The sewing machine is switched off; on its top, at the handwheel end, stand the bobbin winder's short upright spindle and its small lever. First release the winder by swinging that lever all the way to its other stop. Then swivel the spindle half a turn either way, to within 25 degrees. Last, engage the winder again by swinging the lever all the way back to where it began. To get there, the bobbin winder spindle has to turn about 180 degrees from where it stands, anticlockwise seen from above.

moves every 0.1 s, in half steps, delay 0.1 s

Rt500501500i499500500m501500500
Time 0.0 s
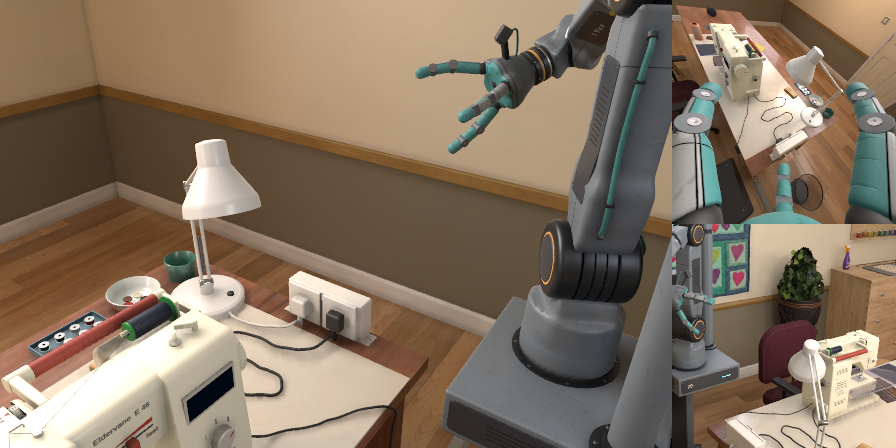C528 R546568479412541477485522596142t500418647i571541647m429541647e591510423

R486500491504500498500t500512500i490494500m510494500
R467504478512498497500
R438506456522496493500t500511499i491495499m509495499
R415510437533494490500t500507499i491495499m509495499
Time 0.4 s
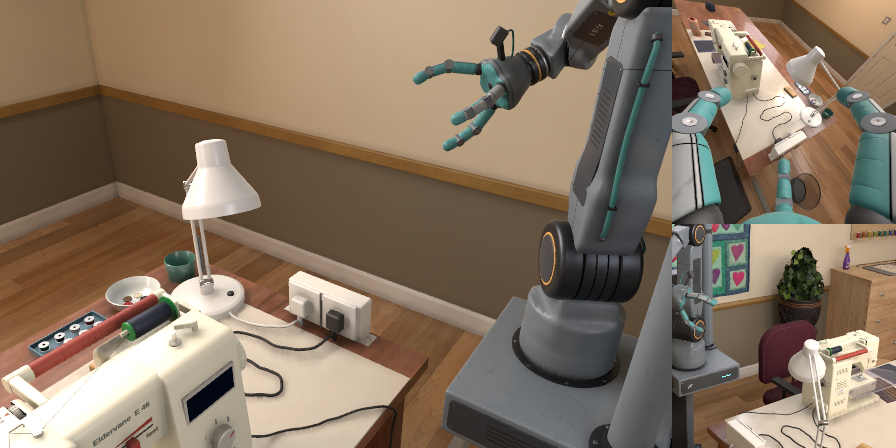C528 R541569476413544478484517597124t500430647i560535647m440535647e591511418

R400512424539494488500t500506500i490495500m510495500
R392514418543492488500t500505500i496497500m504497500
R393514416543490488500t500505500i496497500m504497500
R395512416541490490500t500501500i499499500m502499500
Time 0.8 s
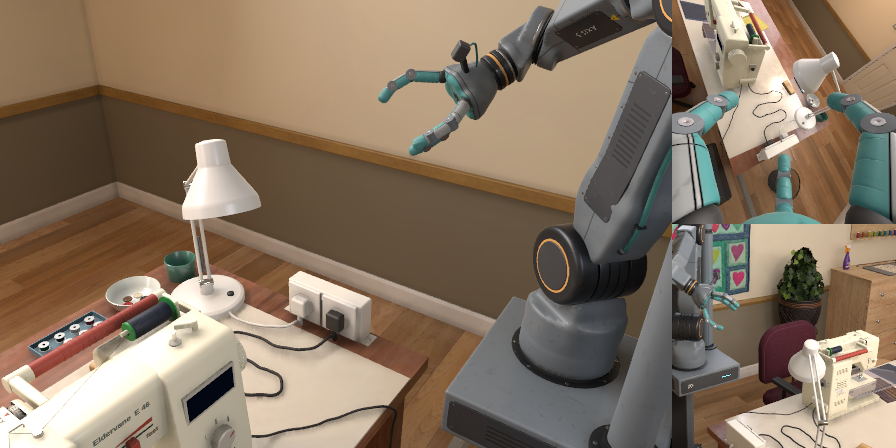C528 R525572465417554484480498598108t500437647i553531647m447531647e597513405

R399512414539488490500t500506501i484491500m516491500
R399512414539488492500t500503500i498499500m501499500
R401512414538486494500t500507500i492496500m508496500
R403512412538486494500t500500499i506504500m494504500
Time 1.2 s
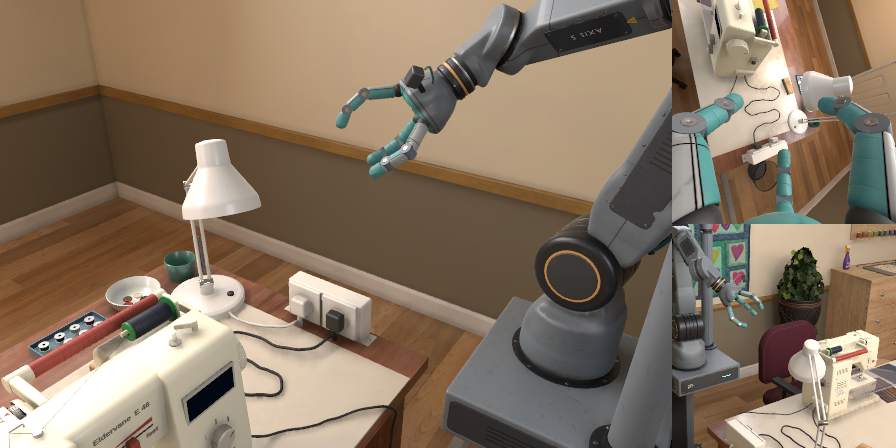C528 R506575449423564493471475593093t500442647i546526647m454526647e617515411

R409512415536484496500t500499500
R413510417532484498500
R420510421530484498500
R426510424528484498500
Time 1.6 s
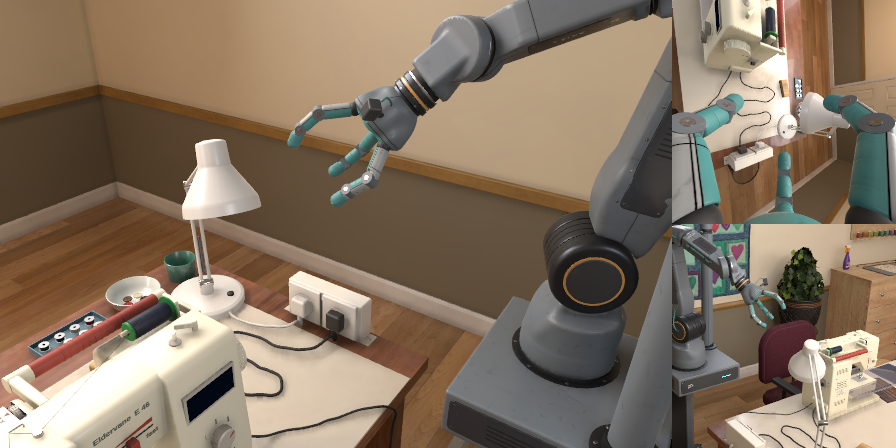C528 R494578438426567499463461584100t500441647i550529647m450529647e615513422

R430510426528484498500
R432512426526484499500
R432514424528484500500
R430518420532482500500
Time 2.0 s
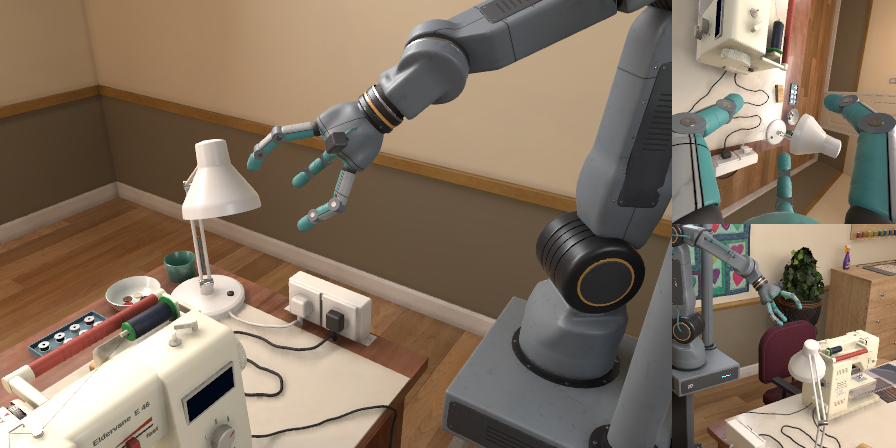C528 R482580425427568504455448573100t500441647i550529647m450529647e603511429

R427520414536480498500
R425522410538480498500
R427524410540478498500
R431526412542478500500
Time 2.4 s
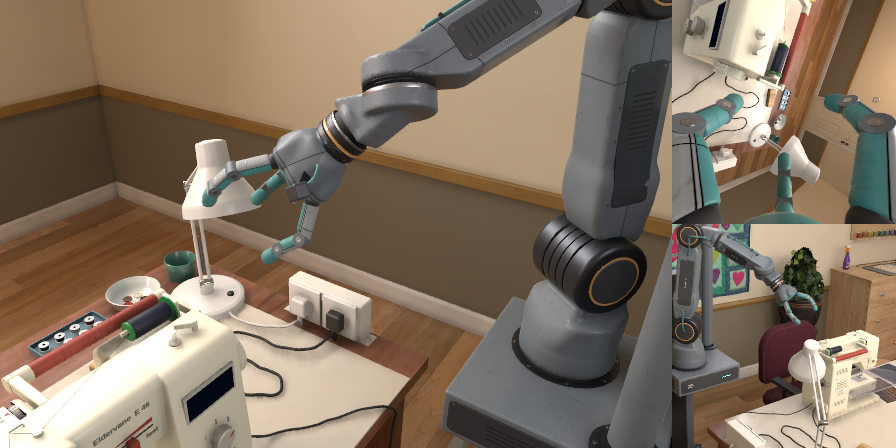C528 R469584411428568510447436555100t500441647i550529647m450529647e586510426

R437528418542478500500
R442532425542478498500
R451532441538482498500
R462530460530484498500
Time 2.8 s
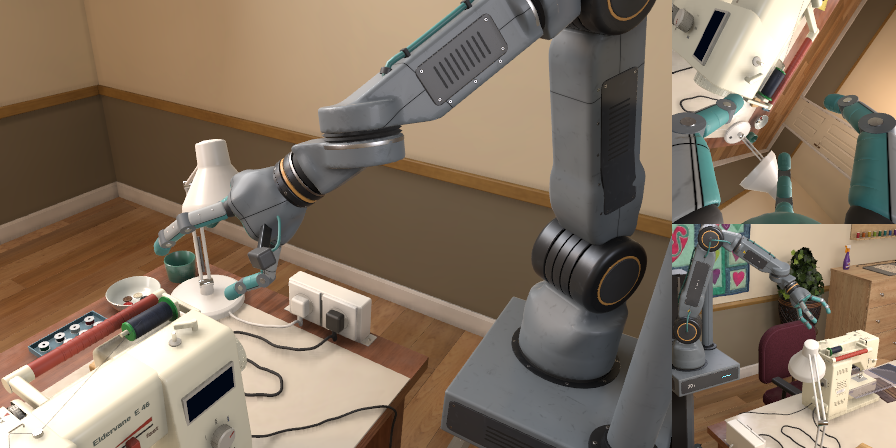C528 R458589397427566518440426530100t500441647i550529647m450529647e570513418

R477522479520490499500
R488512491
hold
hold
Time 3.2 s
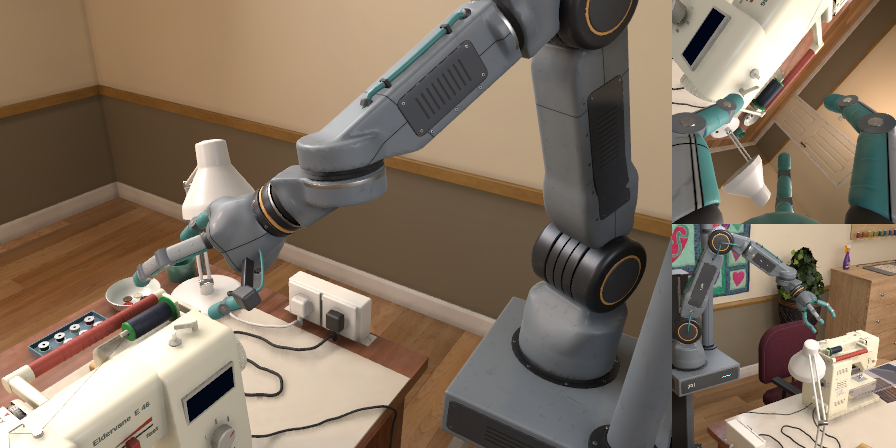C528 R454593393426564522438423518100t500441647i550529647m450529647e562516412

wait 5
R502496504
R504496506
hold
R502498504
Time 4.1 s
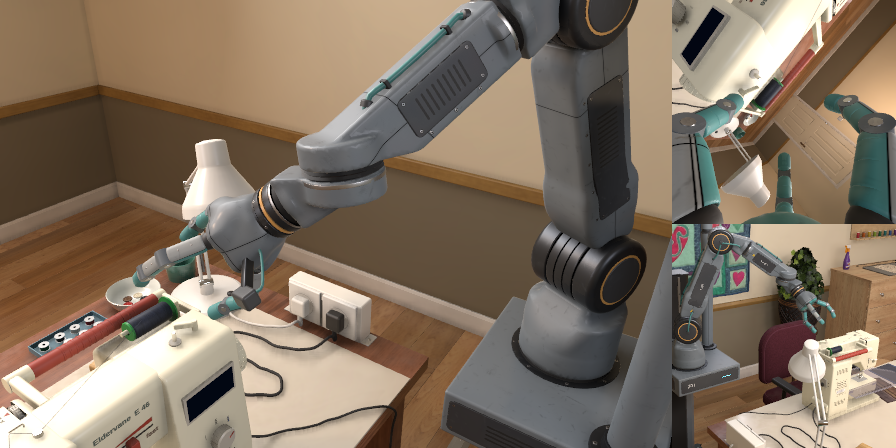C528 R454593393426564522438423518100t500441647i550529647m450529647e562516412

hold
hold
R492508502
R482518501
R472526500
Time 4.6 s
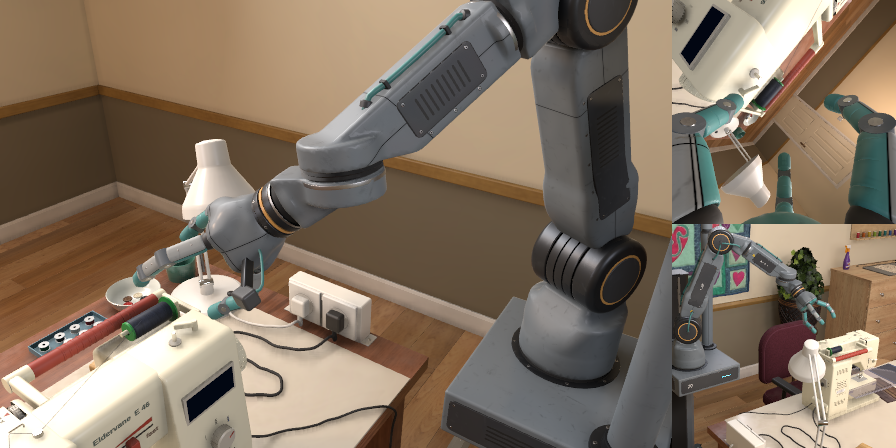C528 R453594393426564522438423518100t500441647i550529647m450529647e561517412

R466530502
R466528504
R469526508
R473518513
